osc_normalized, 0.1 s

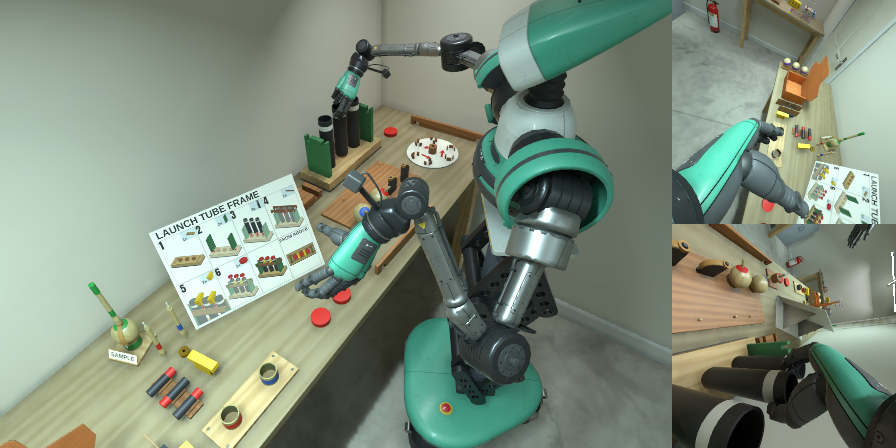R 500 -546 233, 53 -3 -84, 2 100 -2, 44, tips 16 15 124, 24 75 125, 7 74 125, -10 43 56, -22 42 51. L 440 340 452, 72 -43 -54, -21 -88 42, 96, tips 15 12 123, 21 -106 124, 4 -106 125, -13 -107 122, -28 -104 102. Base. Camera 300 863 1057, 12 -71 -70, -99 -11 -6

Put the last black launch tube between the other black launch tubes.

[0.000, -0.001, -0.014, 0.000, 0.000, 0.000, 0.39, 0.000, 0.000, 0.000, 0.000, 0.000, 0.000, 0.000, 0.000, 0.000, 0.000, 0.000, 0.000, 0.000, 0.000, 0.000, 0.000, 0.000, 0.000, 0.000, 0.000, 0.000, -1.00, 0.000, 0.000, 0.000, 0.000, 0.000, 0.000, 0.000, 0.000, 0.000, 0.000, 0.000, 0.000, 0.000, 0.000, 0.000, 0.000, 0.000, 0.000]
